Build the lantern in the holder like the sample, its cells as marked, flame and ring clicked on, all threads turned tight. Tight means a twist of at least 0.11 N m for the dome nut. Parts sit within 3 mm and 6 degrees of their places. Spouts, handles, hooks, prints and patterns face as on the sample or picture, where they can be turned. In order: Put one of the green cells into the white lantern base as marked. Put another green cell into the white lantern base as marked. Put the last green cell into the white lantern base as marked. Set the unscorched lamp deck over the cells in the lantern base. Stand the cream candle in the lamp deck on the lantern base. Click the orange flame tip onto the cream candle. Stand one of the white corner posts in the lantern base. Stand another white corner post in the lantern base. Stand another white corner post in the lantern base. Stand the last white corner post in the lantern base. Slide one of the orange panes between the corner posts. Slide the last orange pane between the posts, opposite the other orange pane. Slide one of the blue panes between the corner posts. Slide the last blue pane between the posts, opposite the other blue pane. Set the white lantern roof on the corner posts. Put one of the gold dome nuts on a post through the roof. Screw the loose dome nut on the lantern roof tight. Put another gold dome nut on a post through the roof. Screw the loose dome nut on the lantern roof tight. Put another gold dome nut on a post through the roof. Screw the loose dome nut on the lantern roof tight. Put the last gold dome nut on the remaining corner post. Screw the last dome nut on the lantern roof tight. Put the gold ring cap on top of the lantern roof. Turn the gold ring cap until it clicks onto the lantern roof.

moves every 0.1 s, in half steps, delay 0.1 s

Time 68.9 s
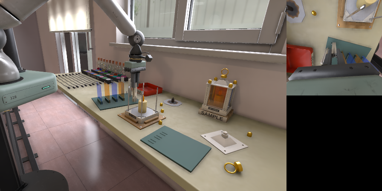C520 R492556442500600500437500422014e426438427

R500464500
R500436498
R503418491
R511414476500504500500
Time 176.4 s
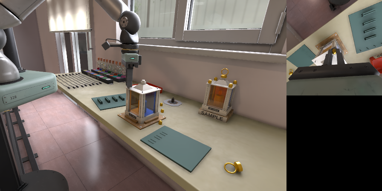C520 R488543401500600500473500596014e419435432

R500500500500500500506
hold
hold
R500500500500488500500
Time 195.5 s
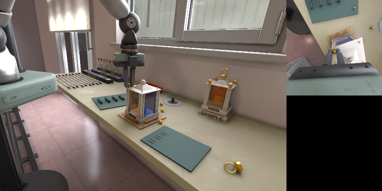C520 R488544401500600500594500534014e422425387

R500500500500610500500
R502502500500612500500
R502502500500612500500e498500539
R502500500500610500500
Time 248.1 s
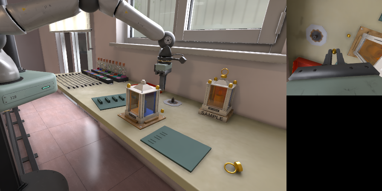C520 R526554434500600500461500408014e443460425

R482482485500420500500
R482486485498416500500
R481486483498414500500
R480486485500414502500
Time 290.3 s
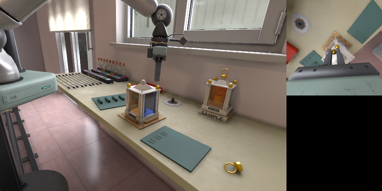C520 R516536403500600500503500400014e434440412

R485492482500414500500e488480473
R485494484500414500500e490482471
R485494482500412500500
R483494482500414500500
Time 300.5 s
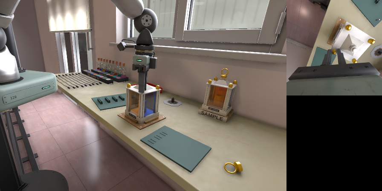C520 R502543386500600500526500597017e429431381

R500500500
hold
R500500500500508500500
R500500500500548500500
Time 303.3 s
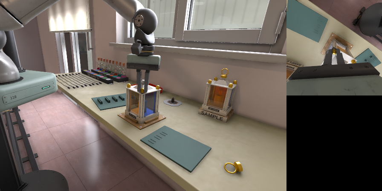C520 R502543386500600500408500539014e432445427

R500500500500610500500
R500500500500608500500
R500500500500600500500
R500500500498562500500
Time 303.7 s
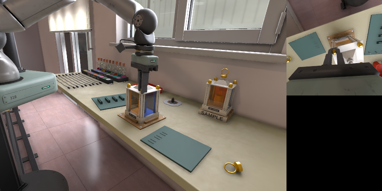C520 R502544386500600500458500591014e433450432

R500500500498522500500
hold
hold
R500500500500500500510
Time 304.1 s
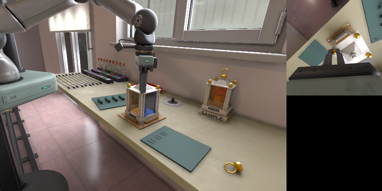C520 R502544386500600500485500599014e433452434

R500500500500500500505
hold
hold
R500500500500492500500
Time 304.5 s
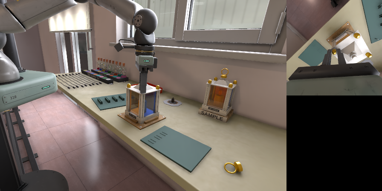C520 R502544386500600500485500599019e433452434

R500500500500452500500e499492492
R500500500500412500500
R498500500500394500500
R500500498500390500500
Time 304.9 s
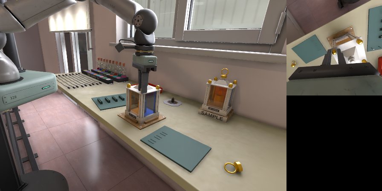C520 R502544386500600500452500588019e433449432

R500500500500390500500e498476470
R500500500500390500500
R500500500500392500500
R500498500500392500500
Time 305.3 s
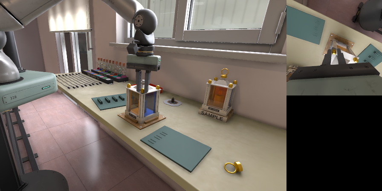C520 R502544386500600500403500522019e432443425

R500498500500390500500
R500500500500390500500e497482468
R500500500500390500500
R500500502498390502500
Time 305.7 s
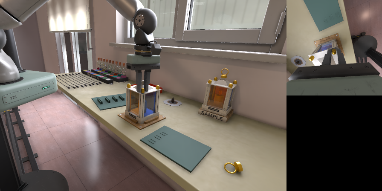C520 R502544386500600500424500434019e431437415

R500500498498392500500
R500500500500392500500
R500500500500390500500e499488466
R500500500500390500500
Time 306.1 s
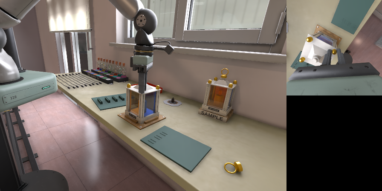C520 R502544386500600500487500401019e430434409

R500500500500392502500
R500500500500392502500
R500500500500390500500
R500500500500390500500e498494470
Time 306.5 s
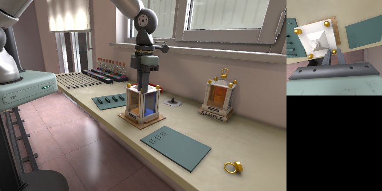C520 R502544386500600500573500431019e430432399

R500500500500390500500
R500500502500390500500
R500498498500392500500
R500500500500392500500
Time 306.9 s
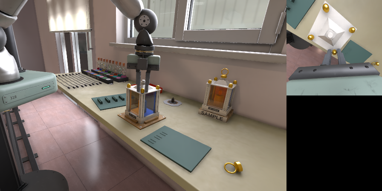C520 R502544386500600500600500509019e429431391

R500500500500392500500e500500470
R500500500500390500500
R500500500500390500500
R500500498500398500500
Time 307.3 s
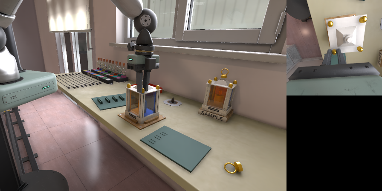C520 R502543386500600499568500573019e429431386

R500500500500438500500
R500500500500478500500
hold
R500500500500502500481
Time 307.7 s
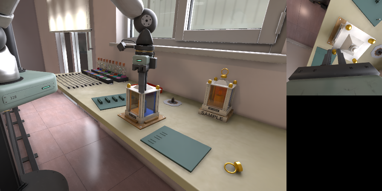C520 R502543386500600499525500597019e429431381

hold
hold
hold
R500500500500508500500
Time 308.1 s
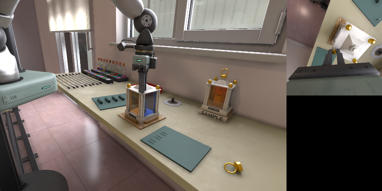C520 R502543386500600499526500596014e429431381

R500500500502546500500e501500520
R500500500502588500500
R500500500500606500500
R500500500500608500500
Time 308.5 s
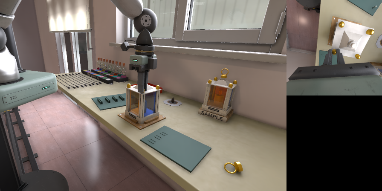C520 R502544386500600500558500582014e429431385

R500500500500608500500
R500500500500610500500
R500500500500610500500e504502540
R500500500500610500500
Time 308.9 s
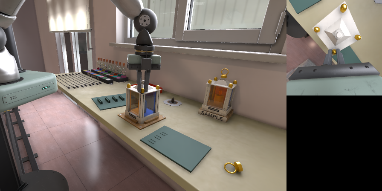C520 R502544386500600500600500502014e429431394

R500500500500610500500
R500502500500608500500
R498500500500608500500
R498500500500610500500e502510540
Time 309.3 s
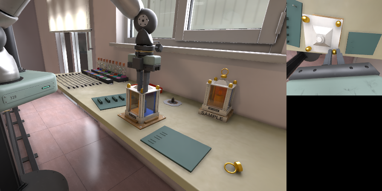C520 R502544386500600500576500434014e430432400

R500502500500610500500
R500502500500608502500
R500502500500608500500
R500500500500610500500e504516540
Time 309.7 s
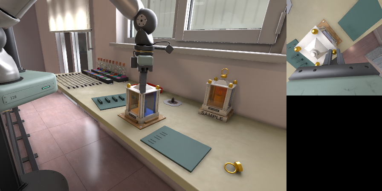C520 R502544386500600500502500400014e430434408

R500502500500610500500
R500502500500610500500
R500502500500610500500
R500502500500608500500e504522540
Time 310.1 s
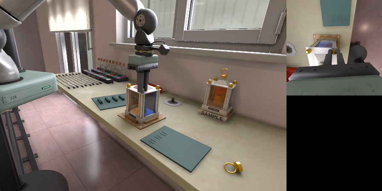C520 R502544386500600500427500432014e431437416

R500502500500608500500
R500502500500610500500
R500502500500610500500
R500502500500610500500e504530538
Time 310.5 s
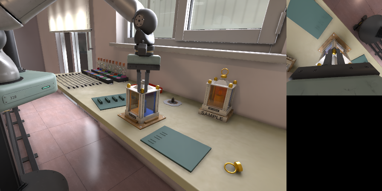C520 R502544386500600500400500508014e432442424

R500502500500610500500
R500502500498608500500
R500502500498606500500
R500500500500596500500
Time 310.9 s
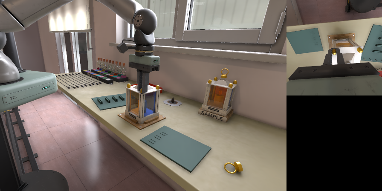C520 R502544386500600500439500580014e432448431

R500500500500558500500e505520518
R500500500500520500500
hold
hold
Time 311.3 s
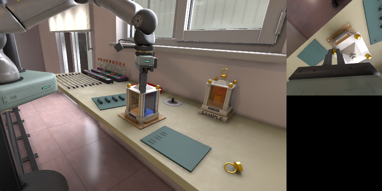C520 R502544386500600500481500598014e433452435

R500500500500500500510
R500500500500500500505
hold
hold
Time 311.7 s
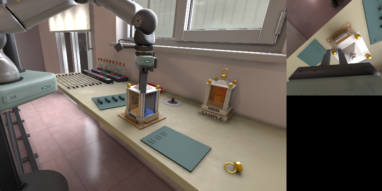C520 R502544386500600500482500598019e433452435

R500500500500474500500
R500502500500430500500
R500500500500400500500
R500498500500392500500e496472472
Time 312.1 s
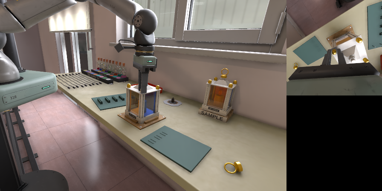C520 R502544386500600500449500586019e433448431

R500498500500390500500
R500500500500390500500
R500500498500392500500
R500500500500392500500e497480468
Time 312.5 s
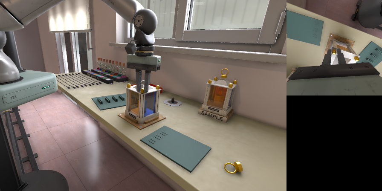C520 R502544386500600500405500530019e432444426

R500500500500390500500
R500500500500390500500
R500500500500390500500
R500500500500390500500
